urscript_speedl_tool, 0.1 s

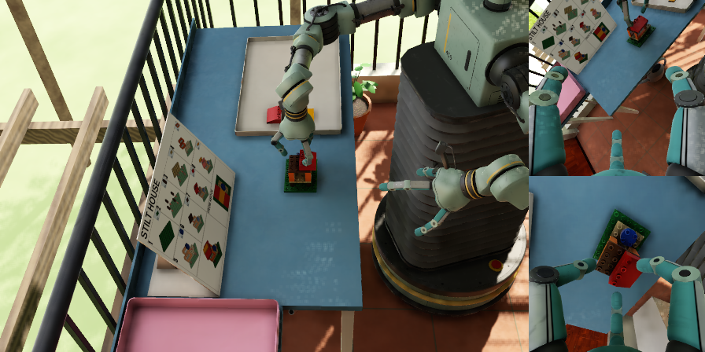R -12 1212 1124, 0 100 0, 100 0 -10, 63, tips 0 -41 143, 34 20 142, -34 19 141. L 233 1053 821, -68 64 36, 49 2 87, 142, tips 0 82 147, 71 -41 147, -71 -41 147. Base. Camera 1332, -7 76 65, 100 9 0

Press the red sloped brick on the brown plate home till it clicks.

speedl(in_tool([-0.001, 0.001, -0.011, 0.00, 0.00, 0.00]), a=5) # right
rq_move(176) # right
set_thumb([0.000, 0.043, -0.021]) # right
set_index([0.000, 0.000, 0.000]) # right
set_middle([0.000, 0.000, 0.000]) # right
speedl(in_tool([0.000, 0.000, 0.000, 0.00, 0.00, 0.00]), a=5) # left
rq_move(0) # left
set_thumb([0.000, 0.000, 0.000]) # left
set_index([0.000, 0.000, 0.000]) # left
set_middle([0.000, 0.000, 0.000]) # left
set_base([0.000, 0.000, 0.00])
